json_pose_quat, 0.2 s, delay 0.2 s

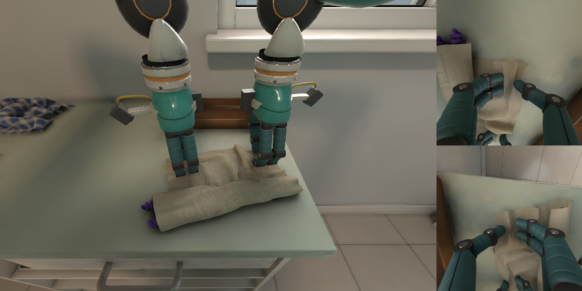R 430 -83 815, -3 -1 -100, -99 -16 3, 15, tips 0 -15 142, 12 16 144, -12 17 145. L 408 65 815, -5 -1 -100, 95 30 -5, 16, tips 0 17 143, 12 -17 144, -12 -16 145. Base. Head 0 42. Camera 192 0 1050, 74 0 -67, 0 -100 0
{"right": {"position": [0.430, -0.083, 0.815], "rotation": [0.014, 0.760, -0.650, -0.009], "gripper": 0.015, "thumb": [0.000, -0.015, 0.142], "index": [0.012, 0.016, 0.144], "middle": [-0.012, 0.017, 0.145]}, "left": {"position": [0.408, 0.065, 0.815], "rotation": [0.016, -0.593, -0.805, 0.017], "gripper": 0.016, "thumb": [0.000, 0.017, 0.143], "index": [0.012, -0.017, 0.144], "middle": [-0.012, -0.016, 0.145]}, "base": [0.000, 0.000, 0.000], "head": [-0.002, 0.733]}

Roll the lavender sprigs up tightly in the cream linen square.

{"right": {"position": [0.433, -0.082, 0.814], "rotation": [0.020, 0.763, -0.646, -0.015], "gripper": 0.000, "thumb": [0.000, -0.001, 0.139], "index": [0.012, 0.003, 0.142], "middle": [-0.012, 0.004, 0.141]}, "left": {"position": [0.411, 0.066, 0.814], "rotation": [0.020, -0.593, -0.804, 0.025], "gripper": 0.000, "thumb": [0.000, 0.000, 0.138], "index": [0.012, -0.002, 0.141], "middle": [-0.012, -0.001, 0.140]}}
